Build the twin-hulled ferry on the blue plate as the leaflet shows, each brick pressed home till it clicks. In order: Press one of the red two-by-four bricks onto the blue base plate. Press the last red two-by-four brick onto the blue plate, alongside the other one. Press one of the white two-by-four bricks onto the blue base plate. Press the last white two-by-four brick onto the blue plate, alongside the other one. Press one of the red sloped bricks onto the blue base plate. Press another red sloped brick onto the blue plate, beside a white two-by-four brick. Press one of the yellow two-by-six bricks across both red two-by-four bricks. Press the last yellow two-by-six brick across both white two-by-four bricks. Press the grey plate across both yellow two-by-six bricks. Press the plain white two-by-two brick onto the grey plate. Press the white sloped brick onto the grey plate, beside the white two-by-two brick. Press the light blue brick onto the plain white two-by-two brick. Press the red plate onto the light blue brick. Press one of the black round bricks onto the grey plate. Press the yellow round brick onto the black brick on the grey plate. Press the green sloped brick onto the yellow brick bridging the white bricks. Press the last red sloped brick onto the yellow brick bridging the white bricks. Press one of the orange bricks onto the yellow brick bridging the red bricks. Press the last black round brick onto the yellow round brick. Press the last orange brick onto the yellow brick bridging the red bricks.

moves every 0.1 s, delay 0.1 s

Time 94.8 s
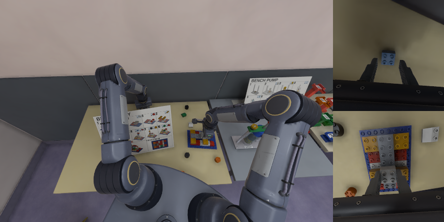C554 R561691340499600500507500600031e583568300 L460697392501600500594499533046e449577344

R500506499
R500508499
R500509499500500500500
R500510499
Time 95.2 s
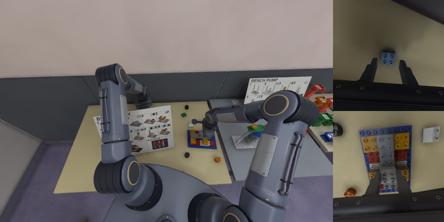C554 R561692341499600500507500600031e583569301 L460697392501600500594499533046e449577344

R500511499
hold
hold
R500505499
R500501498500500500510
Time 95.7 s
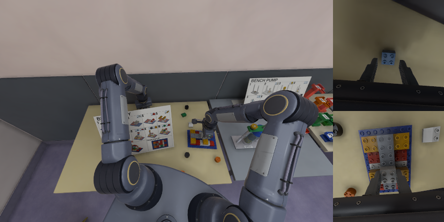C554 R561691341500600500507500600031e583569302 L460697393501600500594499533046e449577345

R500500498
hold
hold
R500499499
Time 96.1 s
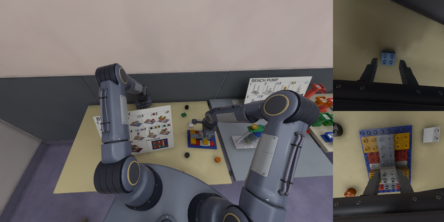C554 R561691340500600500507500600041e583568301 L460697392501600500594499533046e449577344

hold
R501497499
R501490499
R500483500500501500500
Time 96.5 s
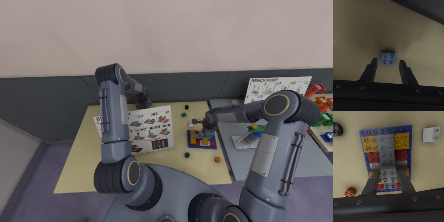C554 R561691340500600500507500600041e583568300 L460697392501600500594499533046e449577344

R496481506500508500500
R492484512500517500505
R490491518500525500500
R488499521500530500500
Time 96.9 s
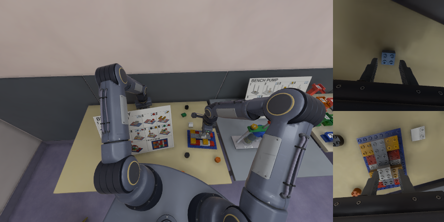C554 R558683344500600500524500597041e581564299 L460697392501600500594499533046e449577344

R488504523500532500500
R488505523500532500500
R488506522501532500500
R487508522501533500500
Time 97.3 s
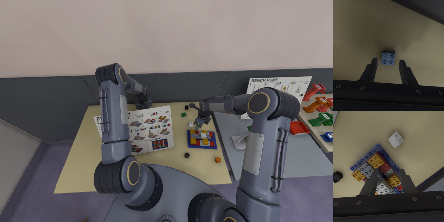C554 R553685355500600500567500575046e573568304 L460697392501600500594499533046e449577344

R488510521500532500500
R489511520500532500500
R490514518500531500500
R491517516500532500500
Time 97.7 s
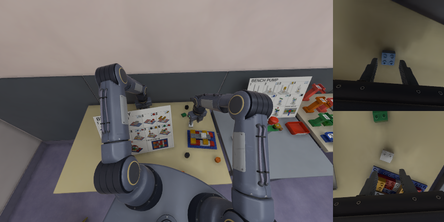C554 R548690364500600499594500534046e563575309 L460697392501600500594499533046e449577344

R495517510501527500500
R498514504501521500500
R499507501500511500500
hold
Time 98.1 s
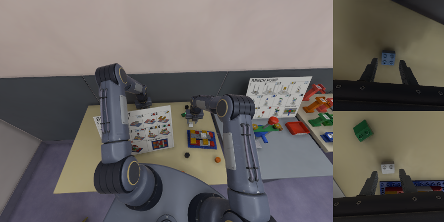C554 R545697368500600499600500498046e557583313 L460697392501600500594499533046e449577344

hold
R501499498501500500500
hold
hold
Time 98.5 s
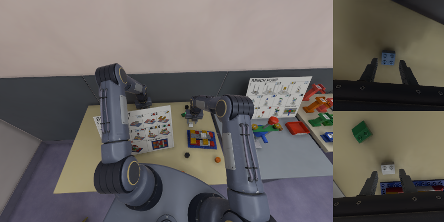C554 R545697368500600500600500497046e557584313 L460697392501600500594499533046e449577344

R500507500
R500515500
R501516499
R501512499500500500475
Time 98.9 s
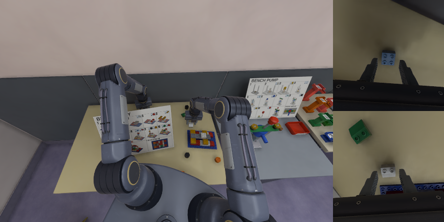C554 R545701369500600500600500497046e556586314 L460697392501600500594499533046e449577344

R500508498
R500503499
hold
hold
